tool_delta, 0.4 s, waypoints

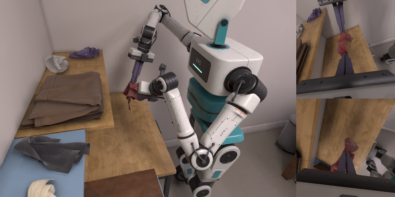R -64 492 923, -28 95 -14, 85 32 42, 3. L -22 496 755, -38 68 63, 92 31 23, 2. Base. Camera 1575, 1 55 83, 100 -3 0

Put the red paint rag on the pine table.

R501501500499500499526 L500500500500500500498 B500500500
